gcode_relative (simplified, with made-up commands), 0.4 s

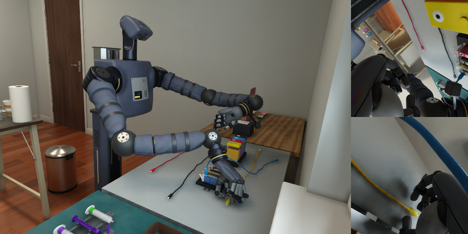R 685 -223 1, 1 -37 -93, 100 -6 4, 16, tips 17 25 106, 17 69 107, 7 43 74, -10 40 66, -21 40 59. L 570 -25 186, 3 -97 -22, 90 -7 42, 5, tips 18 -32 106, 18 -62 108, 6 -44 74, -10 -41 66, -21 -39 60. Base. Camera 858 -922 469, -48 84 -25, 86 51 6

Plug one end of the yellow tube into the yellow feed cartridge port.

T1 G91 G1 X-0.2 Y0.1 Z37.7 A0.0 B0.0 C0.0 S16.3
T2 G91 G1 X0.0 Y0.0 Z0.0 A0.0 B0.0 C0.0 S5.7
